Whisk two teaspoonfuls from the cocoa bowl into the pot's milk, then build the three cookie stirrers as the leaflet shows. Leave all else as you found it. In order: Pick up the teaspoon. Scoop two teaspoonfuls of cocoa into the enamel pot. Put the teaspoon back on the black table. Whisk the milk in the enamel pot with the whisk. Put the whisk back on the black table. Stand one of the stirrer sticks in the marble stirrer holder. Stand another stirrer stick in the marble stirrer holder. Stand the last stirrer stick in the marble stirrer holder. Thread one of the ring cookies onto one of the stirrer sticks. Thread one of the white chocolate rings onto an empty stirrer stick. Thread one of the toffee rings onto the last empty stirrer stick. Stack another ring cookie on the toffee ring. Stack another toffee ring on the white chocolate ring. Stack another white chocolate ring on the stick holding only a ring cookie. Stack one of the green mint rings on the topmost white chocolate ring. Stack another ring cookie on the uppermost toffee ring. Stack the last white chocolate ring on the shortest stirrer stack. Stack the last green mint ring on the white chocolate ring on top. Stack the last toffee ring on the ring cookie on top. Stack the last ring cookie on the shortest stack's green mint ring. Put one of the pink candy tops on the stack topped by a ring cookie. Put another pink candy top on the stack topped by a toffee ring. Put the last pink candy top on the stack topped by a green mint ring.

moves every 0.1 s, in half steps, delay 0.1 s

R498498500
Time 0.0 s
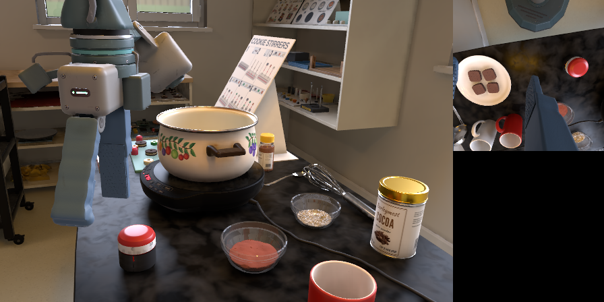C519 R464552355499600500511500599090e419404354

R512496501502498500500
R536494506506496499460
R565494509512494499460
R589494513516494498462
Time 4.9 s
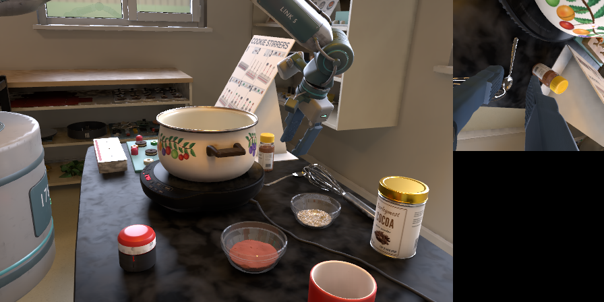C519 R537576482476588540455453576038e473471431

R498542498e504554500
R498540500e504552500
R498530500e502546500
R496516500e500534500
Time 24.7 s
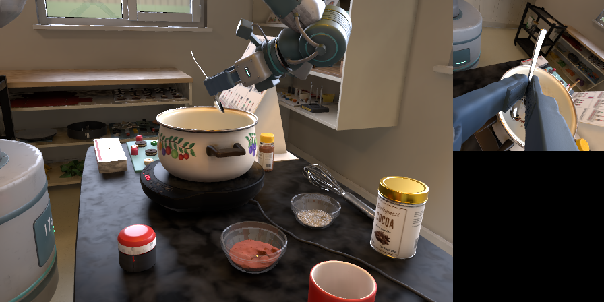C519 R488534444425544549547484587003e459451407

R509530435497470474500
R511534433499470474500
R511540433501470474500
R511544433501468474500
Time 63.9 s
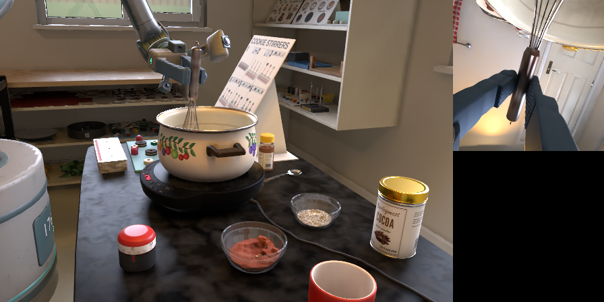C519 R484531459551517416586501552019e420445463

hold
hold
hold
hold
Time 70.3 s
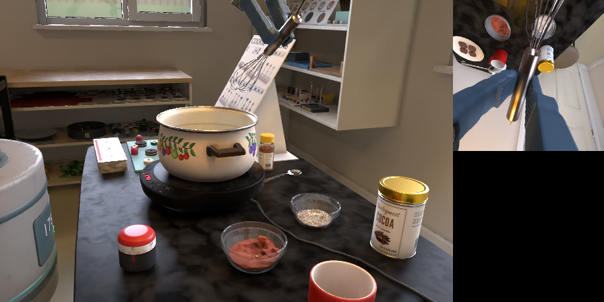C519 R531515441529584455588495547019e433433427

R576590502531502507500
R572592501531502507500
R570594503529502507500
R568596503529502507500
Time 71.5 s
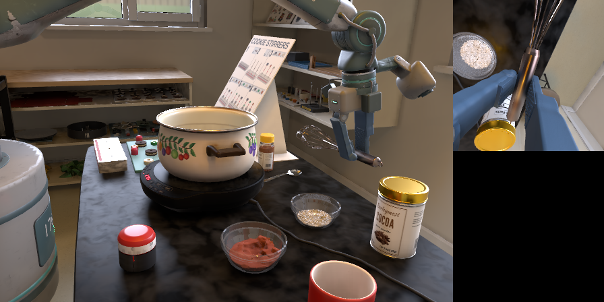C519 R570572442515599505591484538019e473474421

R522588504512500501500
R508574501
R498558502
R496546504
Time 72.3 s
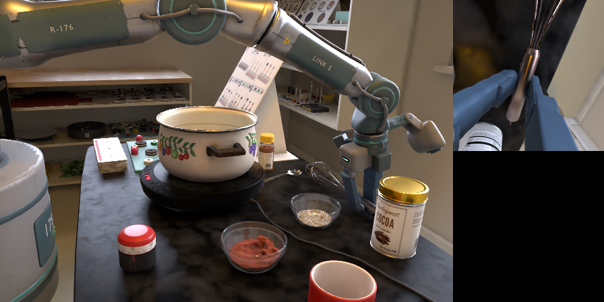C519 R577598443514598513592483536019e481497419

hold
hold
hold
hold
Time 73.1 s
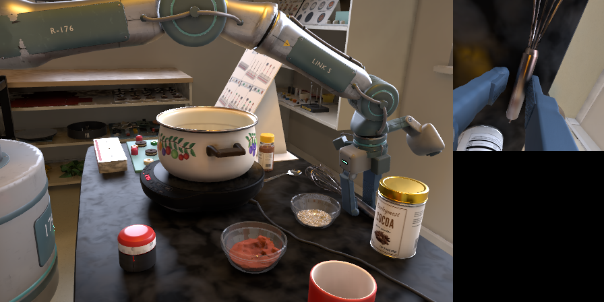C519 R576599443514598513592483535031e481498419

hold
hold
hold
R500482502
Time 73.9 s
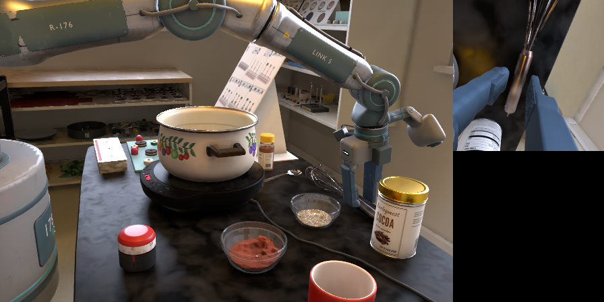C519 R576593444513598513592483536031e480494419

R460398534498480502491
R454398542498476502500
R451400543498472502500
R447404545498470502500
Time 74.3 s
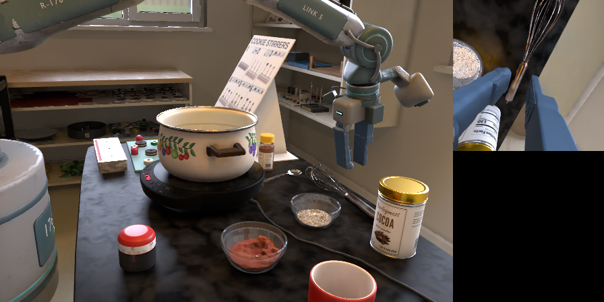C519 R568570451511598514585483550022e472473422

R445406549498470504500
R440410552498468504500
R438414554498466502500
R434422558496464502500
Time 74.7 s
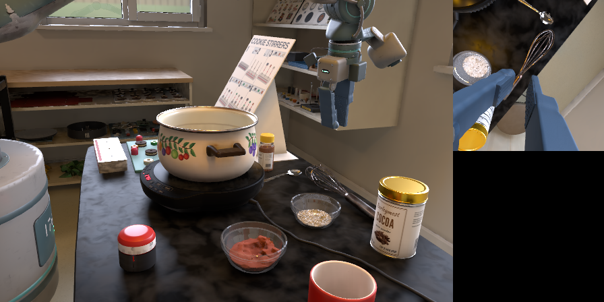C519 R558552461507599514572485568022e463461426

R432430559496462502500
R431440561496460502500
R434448560498460502500
R432458559498462502500
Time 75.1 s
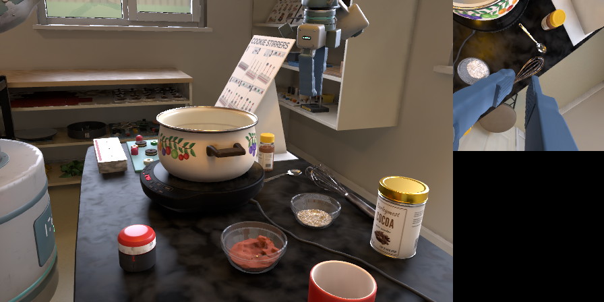C519 R544538474503599513550488585022e455452431

R432466559496462502500
R432476559496462502500
R434482560496462502500
R434492558498462502500
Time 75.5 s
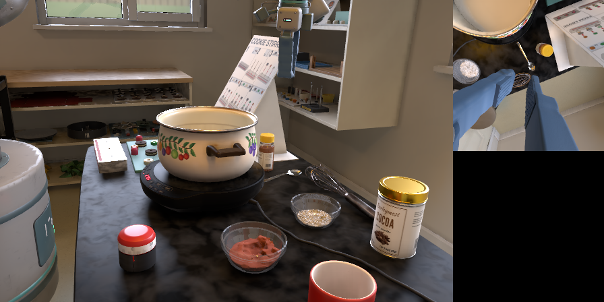C519 R533533485500599510529490595022e449448436

R434496560498462500500
R434504560498462500500
R432512559496462500500
R434518558496462500500
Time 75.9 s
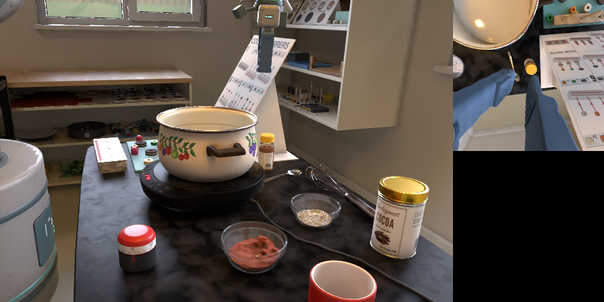C519 R518533499497600507499493600022e442446443

R434522558498460498500
R436528558498460498500
R434532558498462498500
R434538558498462498500
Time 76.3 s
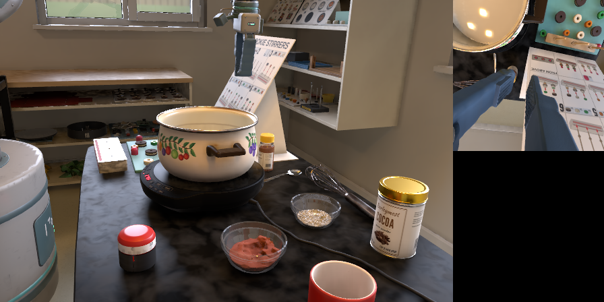C519 R506537510497600504474495596022e438446448

R434544558498462498500
R436548558498462498500
R436550558498462498500
R436552558500462498500
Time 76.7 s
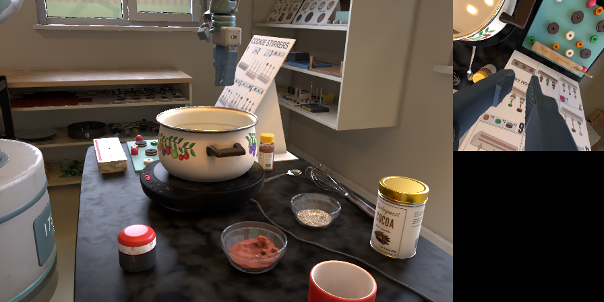C519 R492548524498600501446498584022e432449458

R436554558500462498500
R438552556500464498500
R442548552500466498500
R454538542500472498500
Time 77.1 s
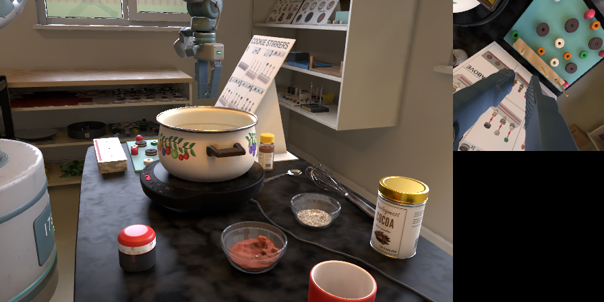C519 R479560536500600500426500567022e428454467

R467528527500480498500
R483512512
hold
hold
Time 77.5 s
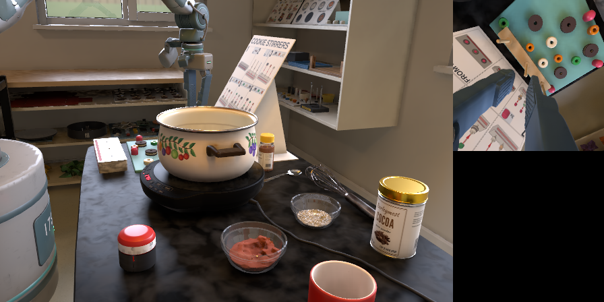C519 R474565541501600499418501558022e427456470

hold
hold
hold
R500498496
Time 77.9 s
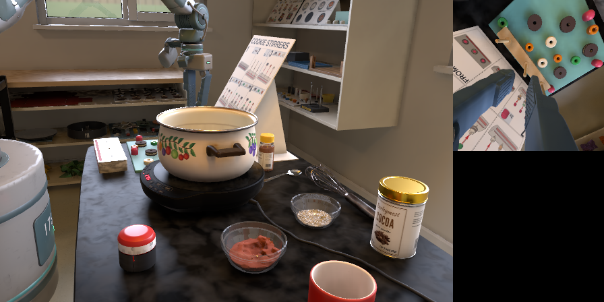C519 R474565541501600500418501558022e427456470

hold
R500496496
hold
hold
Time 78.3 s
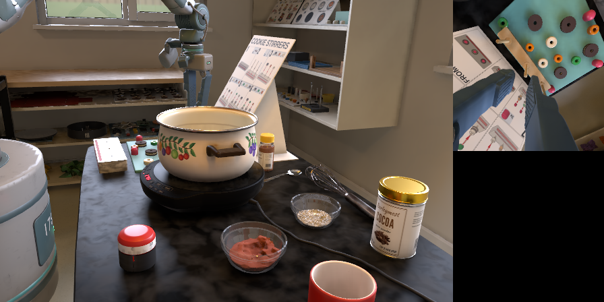C519 R474565541501600500418501558022e427456470

R496514496500498500494
R495532493
R495546493
R498544496
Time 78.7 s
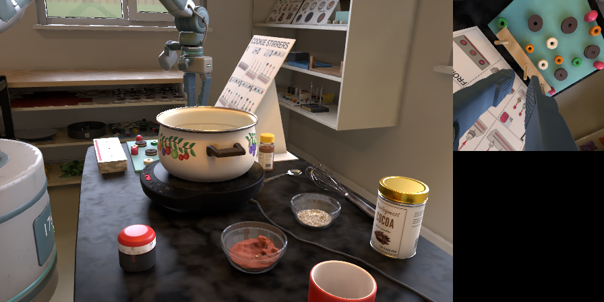C519 R474568541500600499418501557022e427458471

R501538494
R503528494
R502512496502500500500
R500502496502500500484
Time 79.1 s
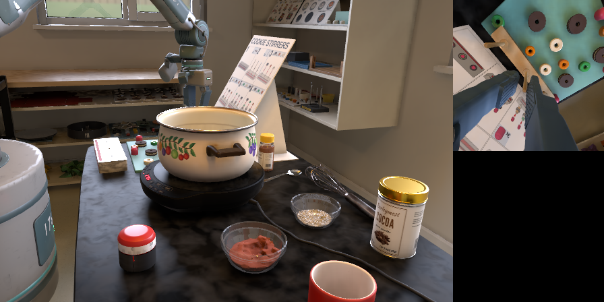C519 R474577540500600499418501557016e429461472

hold
hold
R500496498
hold
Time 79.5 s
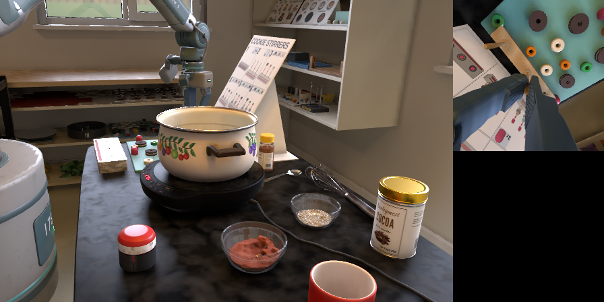C519 R474577540500600500418500557004e429461472

hold
hold
R498478498
R496460498
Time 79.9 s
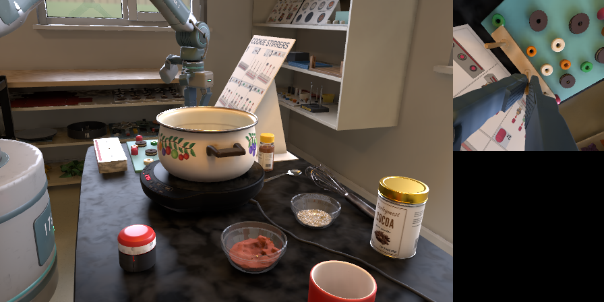C519 R474577540500600500418500557004e429461472

R492442497
R482438496
R450442495
R412452493
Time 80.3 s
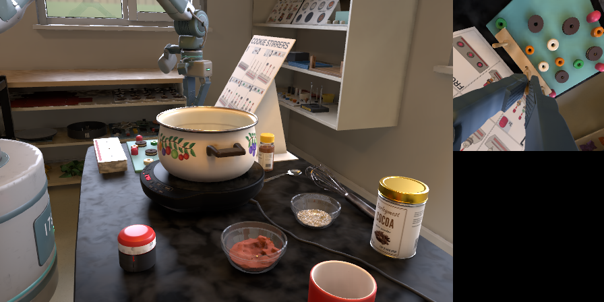C519 R473568540500600500418500557004e427456469

R386468492
R380484492
R380498492
R380506492
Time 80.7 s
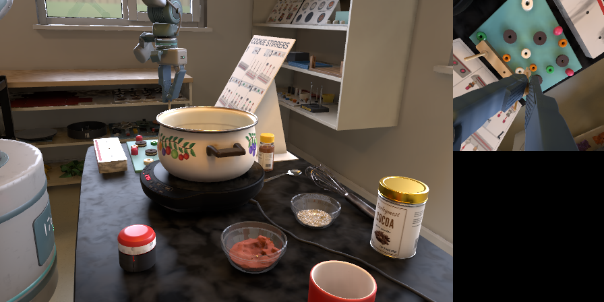C519 R450561539501600500418501557004e412444466

R378510494
R378514492500500502500
R384518492
R394520493
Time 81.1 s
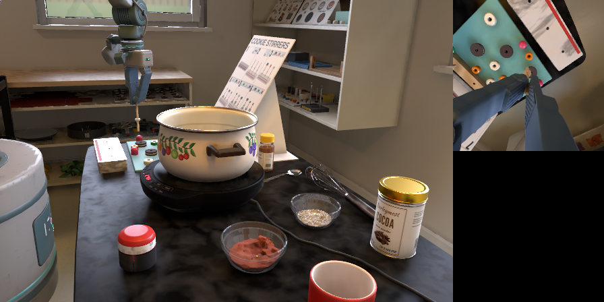C519 R425564538501600500418501557004e401440466

R416518494
R440514494
R470506497
hold
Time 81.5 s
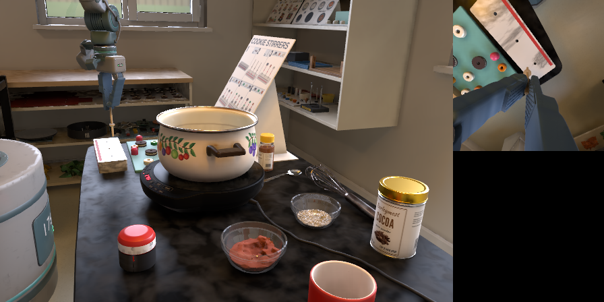C519 R410568537501600500418501557004e395440467

hold
hold
R498498498
R494500497
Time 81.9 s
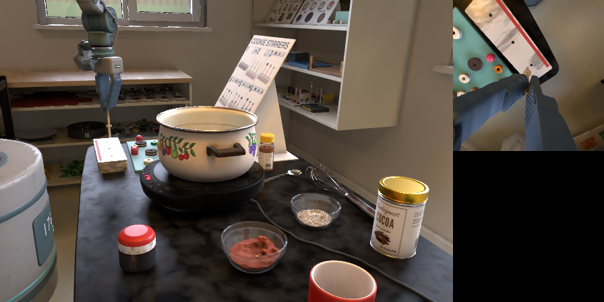C519 R409568537500600500418500557004e395440467

R492504495502500500500
R490506495
R490506497
R490506497502500502500
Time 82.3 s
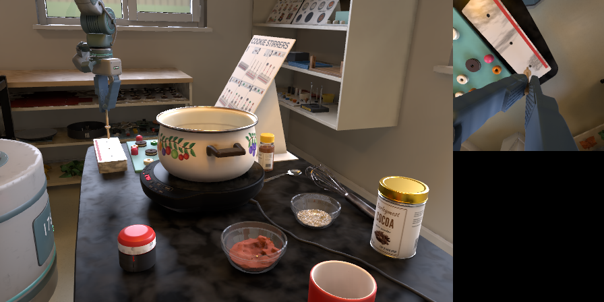C519 R408569537500600501418500557004e395440467

R492508497
R496508498
R498508498
R498508498
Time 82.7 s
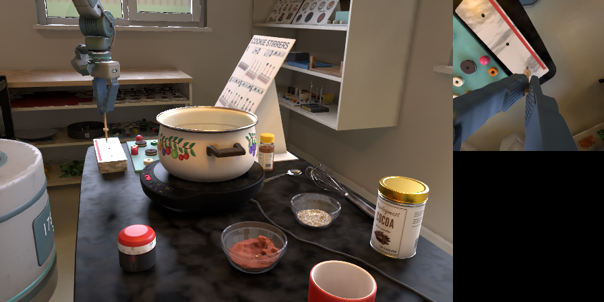C519 R407572537499600501418498557004e395441468

R498508498
R498508498
R498508498
R498508496
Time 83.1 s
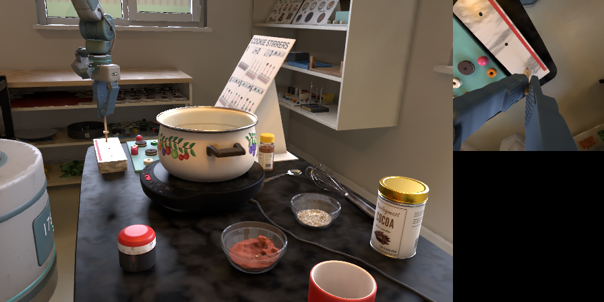C519 R407574537499600501418498557004e395442469

R498510498
R498508498
R500508498
R500506498
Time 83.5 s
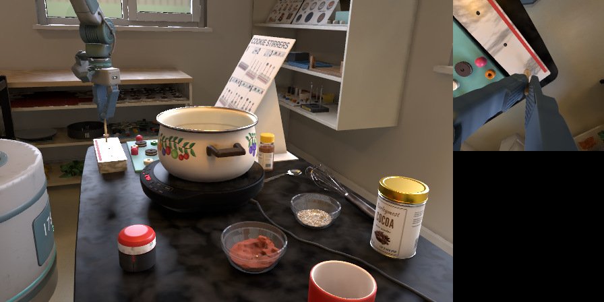C519 R407576537499600501418498557004e395443470

R498506498
R498504498
R498504498
R500504498
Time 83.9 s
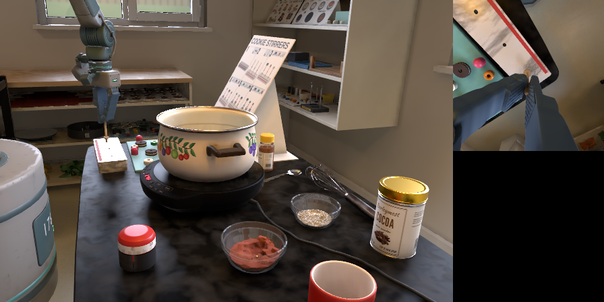C519 R407578537499600501418498557004e395444471

R498498498
hold
hold
hold
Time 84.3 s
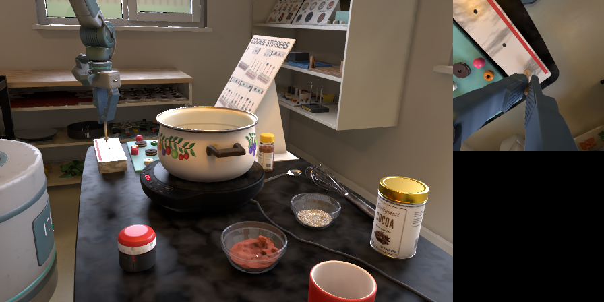C519 R407578537499600501418499557004e395444471

hold
hold
R500498498500500500510
R500498498500500500507
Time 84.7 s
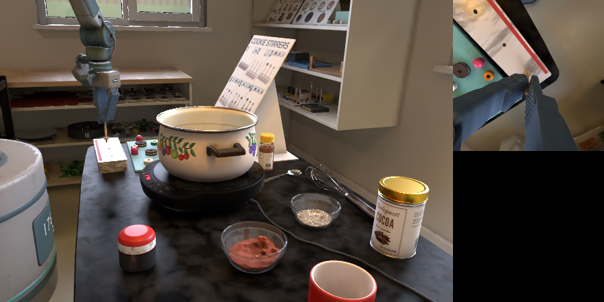C519 R407578537499600501418499557004e395444471

hold
hold
R498496498
R496486498
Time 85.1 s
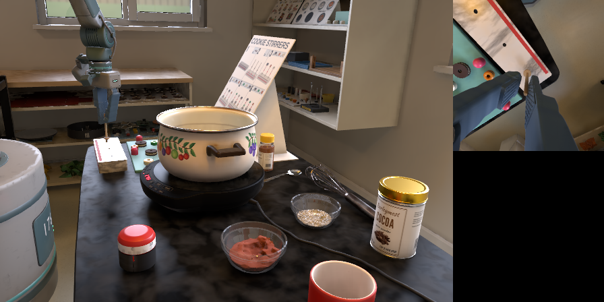C519 R407578537499600501418499557013e395444471

R494472499
R500450502
R510428505500500500509
R539424512
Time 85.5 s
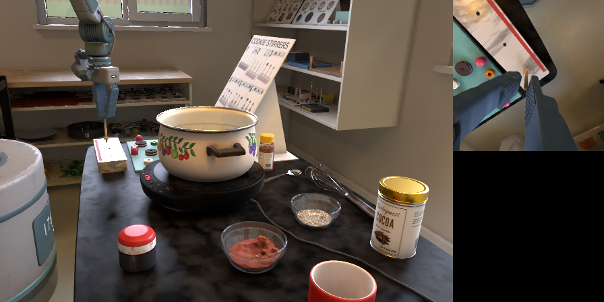C519 R407573537499600501418499557013e394442469

R572438521500498500500
R599460530500496498500
R609476533498496498500
R611488533498496498500
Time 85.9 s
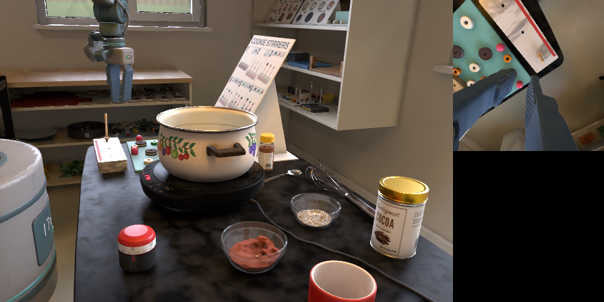C519 R419561542499600502417499556022e400440466

R611494535500496500500
R611500535500496498500
R611504535500496498500
R607510533
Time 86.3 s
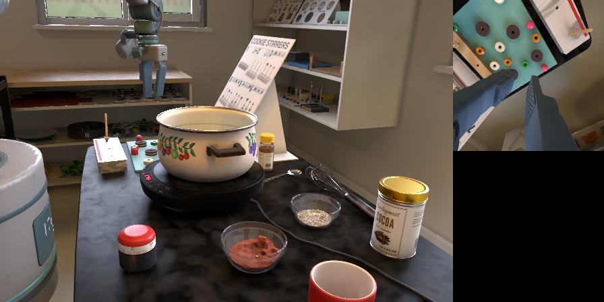C519 R445560550499600500415499553022e414452473

R603516533500498498500
R586516527500496498500
R560514518
R533506509
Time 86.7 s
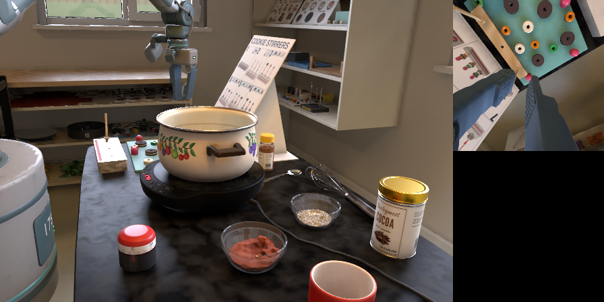C519 R463563556499600499414500551022e422463477

hold
R502496498
hold
R500498498500500498494
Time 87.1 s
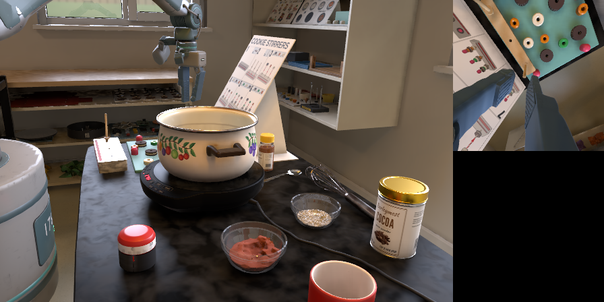C519 R468564557500600500414500551022e425466479

R498510498
R498526496
R499542494
R498548496
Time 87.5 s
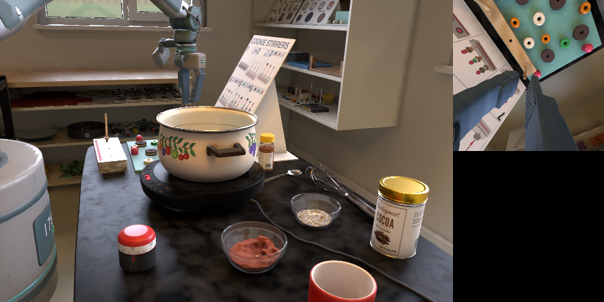C519 R468567557501600500414501551016e425467479

R500542496502500500500
R502530496
R503518494
hold
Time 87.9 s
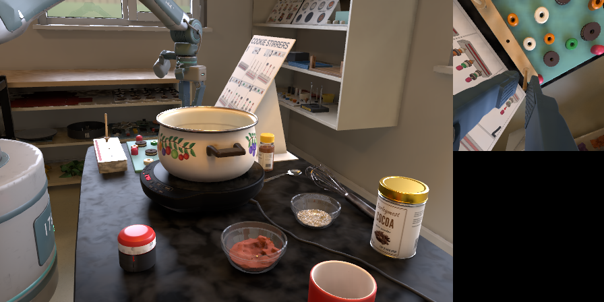C519 R468577557500600500414500551016e426471481

hold
R500494498500500500484
R500496498
hold
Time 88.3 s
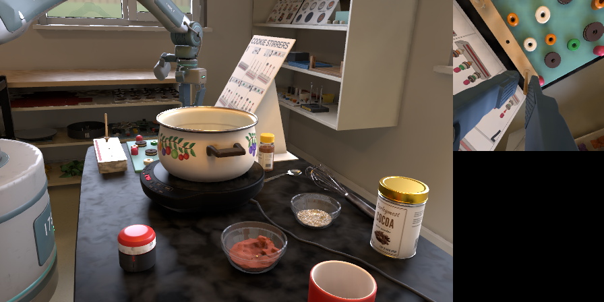C519 R469577556500600500414500551014e426471481

hold
hold
hold
R500480496
